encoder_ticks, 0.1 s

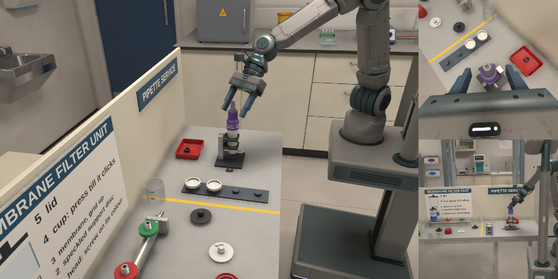R joints -54 11 -28 113 54 34 105, 494 328 191, 30 57 -76, 88 -47 0, 67. Torso joints 422. Camera 253 1236 612, 30 -82 -49, -95 -33 -3
1435,2175,1726,3335,2668,2429,3241,67,422

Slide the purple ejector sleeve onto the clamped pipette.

1425,2126,1708,3339,2599,2452,3296,71,422
